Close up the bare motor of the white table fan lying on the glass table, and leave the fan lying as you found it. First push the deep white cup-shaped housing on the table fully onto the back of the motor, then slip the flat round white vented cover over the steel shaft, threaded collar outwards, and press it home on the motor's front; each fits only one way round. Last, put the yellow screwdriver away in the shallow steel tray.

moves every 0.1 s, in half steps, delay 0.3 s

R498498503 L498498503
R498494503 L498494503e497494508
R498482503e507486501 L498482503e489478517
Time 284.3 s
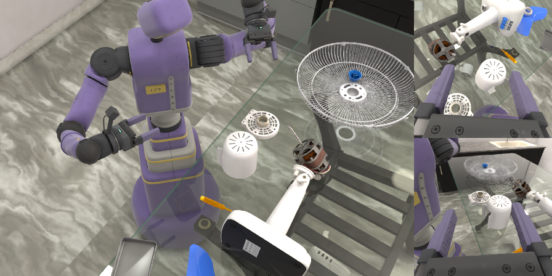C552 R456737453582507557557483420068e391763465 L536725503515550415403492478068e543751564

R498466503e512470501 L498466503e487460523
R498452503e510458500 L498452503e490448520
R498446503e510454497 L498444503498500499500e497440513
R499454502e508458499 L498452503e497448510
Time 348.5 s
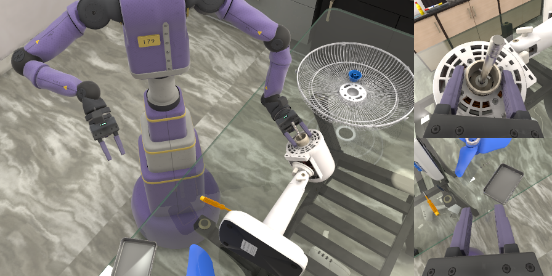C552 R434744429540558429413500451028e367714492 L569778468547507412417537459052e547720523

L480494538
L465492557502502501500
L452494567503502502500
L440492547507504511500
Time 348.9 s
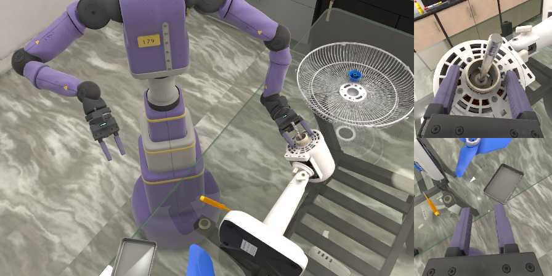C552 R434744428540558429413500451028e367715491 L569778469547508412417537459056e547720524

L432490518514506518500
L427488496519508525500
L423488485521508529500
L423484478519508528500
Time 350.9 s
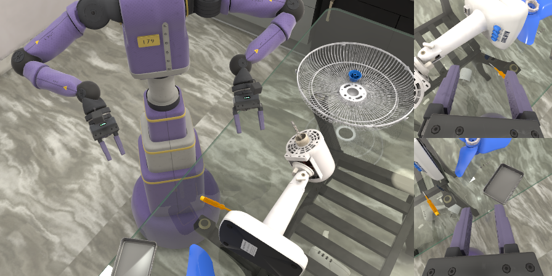C552 R434744429540558429413500451028e367715491 L525746452514558420402500482056e554698528

hold
L500500503
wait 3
R499502502 L499502502
R499510502e501508496 L499510502e500516497
R499522504e499518494 L499522502e500532500
R499532504e499530494 L500532503e500542500
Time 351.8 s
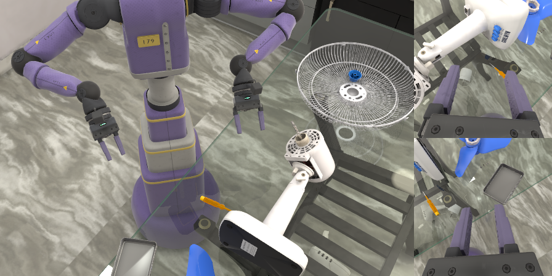C552 R434744428540558429413500451028e367715491 L525746452515558420402500482056e554698528

R500542503e502540494 L500542503e500548500
R499550502e502544494 L498550503e500554497
R499550502e501544496 L498552503e498554496
R499544502e501542496 L499544502e500550497
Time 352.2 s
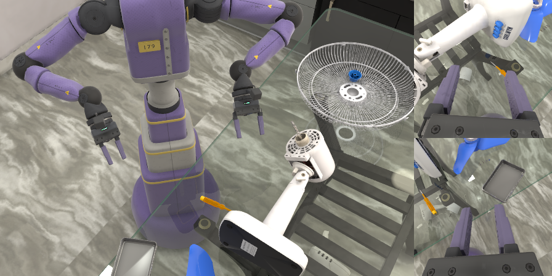C552 R434749429540558429413500451028e367718491 L525751452515558420402500482056e554704529

R500540503e502540494 L499538502e500546497
R500540503e501540496 L500538503e500544497
R498540503e501540496 L500540503e500544497
R498540503e501540496 L499542502e500546497
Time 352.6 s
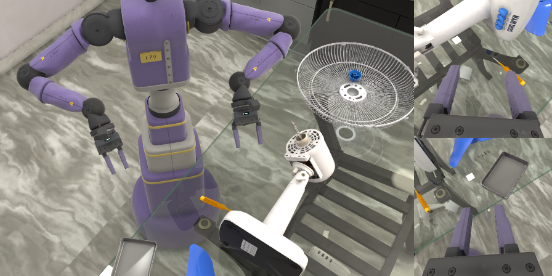C552 R434761428540558429413500451028e367728490 L525763452515558420402500482056e554716529

R499536502e502538494 L499536502e500544497
R499536502e502538494 L499536502e500542497
R500538503e501538496 L500538503e501542496
R500538503e502538494 L499536502e501542496
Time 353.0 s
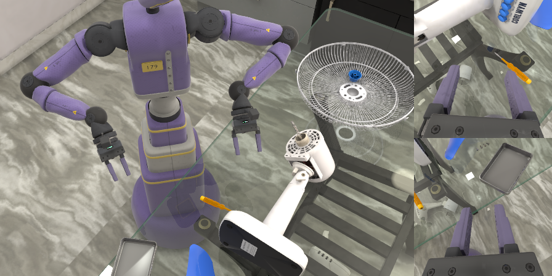C552 R434769429540558429413500451028e366736490 L525771452515558420402500482056e554725529

R499534502e499538494 L498534503e501540496
R499538502e499540494 L498540503e500544497
R499538502e501540496 L500538503e501546498
R499536502e499538494 L500534503e501542498
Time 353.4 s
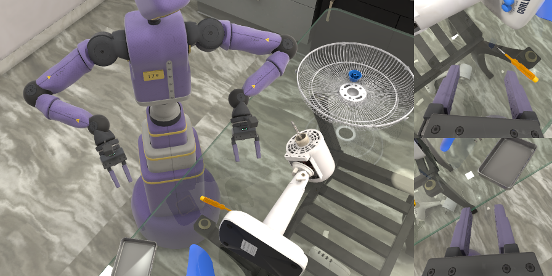C552 R434778428540558429413500451028e366744489 L525780452515558420402500482056e555734529

R499530504e499536494 L499528502e501540498
R500518503e499526494 L499518502e501532498
Le500516500
hold
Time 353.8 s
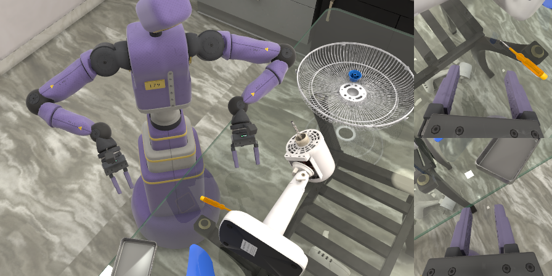C552 R434788428540558429413500451028e366753488 L525789452515558420402500482056e555743529

hold
hold
R515502507500494500500
R534502512502488501503
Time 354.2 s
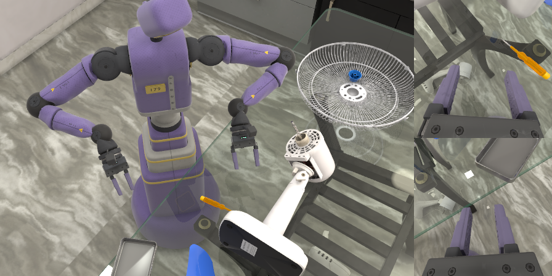C552 R434789428540558429413500451028e365755488 L525791452515558420402500482056e555747529

R560504517502482501500
R585506521503474502504
R595506524503470502500
R595508524503470502500
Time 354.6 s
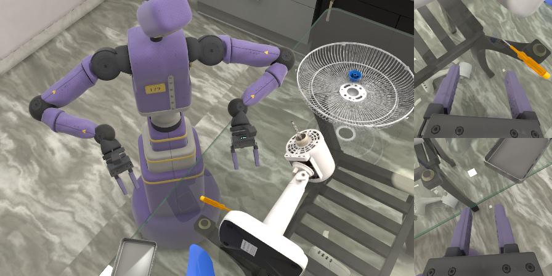C552 R439789430544559432416499446030e367757486 L525791452515558420402500482056e555747529

R594512520503472502500
R594516516503472502500
R594522510502474501500
R592528503502476501500
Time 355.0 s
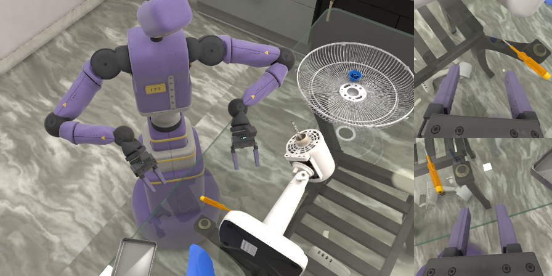C552 R458791434555561443428499431032e378766477 L525791452515558420402500482056e555747529

R588528501502476501500
R582524503503478500500
R560518504503484500500e556506488
R536512503502490501500
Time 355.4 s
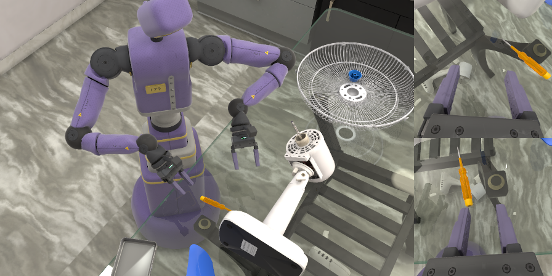C552 R482797436564563457445499416032e395771469 L525791452515558420402500482056e555747529

R514504501
R502500501
hold
hold
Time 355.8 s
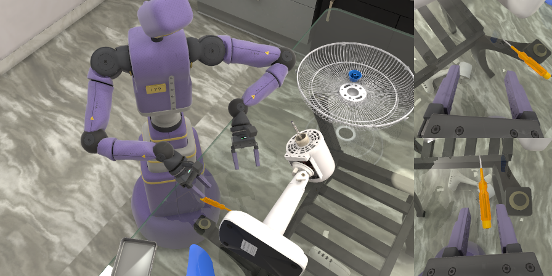C552 R494801436568565465454500411032e407772466 L525791452515558420402500482056e555747529

R503506500
R507514498
R508524496500498500500
R512534494e518498494
R515538494e522498495
